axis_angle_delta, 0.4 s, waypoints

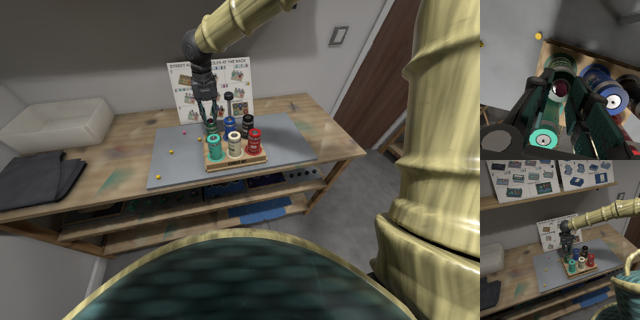R 678 98 1003, 1 0 -100, 18 -98 0, 26. Camera 128 -3 1378, 65 -2 -76, -4 -100 0

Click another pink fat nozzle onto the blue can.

position: 2.7 4.7 2.5; rotation: 0.10 -0.98 0.16 0.1; gripper: 3.2
